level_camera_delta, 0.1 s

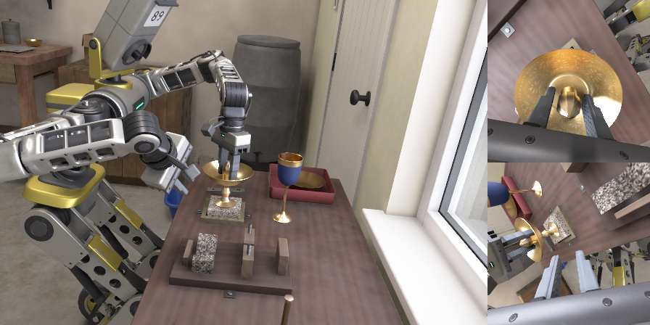R -94 383 815, 31 73 61, -33 69 -65, 22. L -4 425 992, 0 100 0, -58 0 81, 40. Base. Camera 550, 3 37 93, 100 -9 0

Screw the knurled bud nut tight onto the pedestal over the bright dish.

R500500500 L500500500500446500500 B500500500
